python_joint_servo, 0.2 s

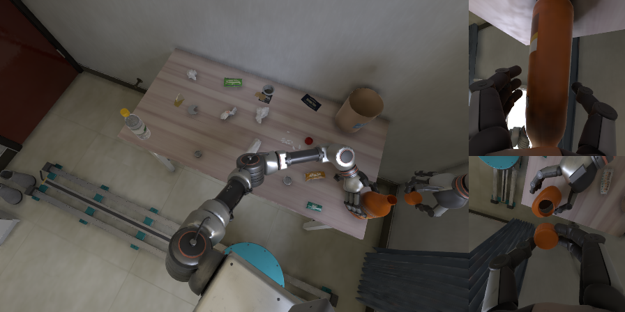R joints 99 38 -81 82 -85 105 -168, 577 -213 301, 0 0 -100, 83 56 0, 31, tips 0 -25 145, 23 21 146, 0 24 146, -23 77 145. L joints 57 6 -66 58 -68 65 12, 555 -166 111, -27 -83 -48, 95 -30 0, 85, tips 0 52 145, 23 -49 146, 0 -51 147, -23 -50 147. Torso joints 592. Base. Camera 167 184 1005, 28 20 -94, 56 -83 -1
right.servo_j([1.728, 0.659, -1.412, 1.434, -1.478, 1.836, -2.941])
right.gripper.move(0.031)
right.move_thumb(0.000, -0.025, 0.145)
right.move_index(0.023, 0.021, 0.146)
right.move_middle(0.000, 0.024, 0.146)
right.move_ring(-0.023, 0.077, 0.145)
left.servo_j([1.003, 0.105, -1.154, 1.011, -1.193, 1.128, 0.217])
left.gripper.move(0.085)
left.move_thumb(0.000, 0.052, 0.145)
left.move_index(0.023, -0.049, 0.146)
left.move_middle(0.000, -0.051, 0.147)
left.move_ring(-0.023, -0.050, 0.147)
torso.move(0.592)
base.move(0.000, 0.000, 0.000)

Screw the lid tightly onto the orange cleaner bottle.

right.gripper.move(0.016)
right.move_thumb(0.000, -0.016, 0.142)
right.move_index(0.023, 0.015, 0.145)
right.move_middle(0.000, 0.014, 0.143)
right.move_ring(-0.023, 0.078, 0.145)
left.gripper.move(0.078)
left.move_thumb(0.000, 0.050, 0.145)
left.move_index(0.023, -0.043, 0.146)
left.move_middle(0.000, -0.045, 0.147)
left.move_ring(-0.023, -0.045, 0.147)
